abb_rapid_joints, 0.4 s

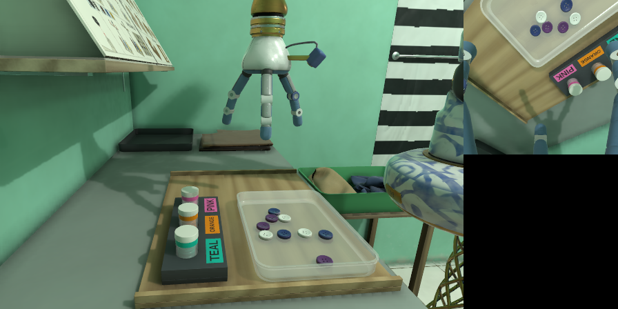R joints -44 29 -48 99 24 63 -39, 511 61 998, 0 -1 -100, 89 45 -1, 142, tips 0 -82 147, 71 41 147, -71 41 147. Torso joints 524. Base. Camera 570 592 1092, 0 -96 -28, -100 0 2
MoveAbsJ [-44.3,29.0,-48.4,98.9,23.6,63.1,-38.5], vmax, fine, tool0;
g_MoveTo 142.1;
Set_thumb [0.0,-81.6,147.0];
Set_index [71.3,40.9,146.8];
Set_middle [-70.7,40.6,147.0];
Set_torso [524.1];
Set_base [0.0,0.0,0.0];

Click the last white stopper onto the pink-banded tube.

Stop;
